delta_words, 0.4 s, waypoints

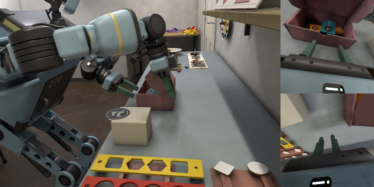R 82 244 629, 27 96 -6, 21 0 98, 24. L -48 305 829, 87 46 -17, -19 1 -98, 70. Base. Camera 349, -2 36 93, 100 7 0

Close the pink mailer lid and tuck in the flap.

R right 45 down 29 away 59 tipaway 3 tipleft 13 open 36 L down 1 near 2 tipaway 0
